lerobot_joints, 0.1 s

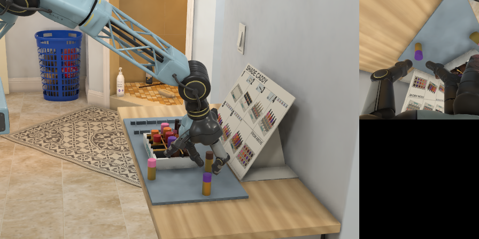R joints 74 53 51 96 -30 42 -134, 680 -396 106, 28 20 -94, -46 89 5, 33, tips 0 -29 175, 30 122 159, 0 27 178, -30 124 157. Torso joints 547. Camera 105 -1649 738, 34 88 -34, 94 -35 4
{"j1.pos": 73.7, "j2.pos": 53.4, "j3.pos": 51.2, "j4.pos": 96.1, "j5.pos": -30.1, "j6.pos": 41.5, "j7.pos": -133.7, "grip.pos": 22, "thumb_x.pos": 0.0, "thumb_y.pos": -29.1, "thumb_z.pos": 175.5, "index_x.pos": 30.3, "index_y.pos": 122.3, "index_z.pos": 159.1, "middle_x.pos": 0.0, "middle_y.pos": 27.0, "middle_z.pos": 177.7, "ring_x.pos": -30.3, "ring_y.pos": 124.3, "ring_z.pos": 156.9, "t1.pos": 546.8}

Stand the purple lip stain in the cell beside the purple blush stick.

{"j1.pos": 73.5, "j2.pos": 53.8, "j3.pos": 50.9, "j4.pos": 96.2, "j5.pos": -30.4, "j6.pos": 41.0, "j7.pos": -133.6, "grip.pos": 22, "thumb_x.pos": 0.0, "thumb_y.pos": -28.6, "thumb_z.pos": 175.4, "index_x.pos": 30.3, "index_y.pos": 125.7, "index_z.pos": 156.3, "middle_x.pos": 0.0, "middle_y.pos": 26.5, "middle_z.pos": 177.6, "ring_x.pos": -30.3, "ring_y.pos": 124.1, "ring_z.pos": 156.9, "t1.pos": 546.6}
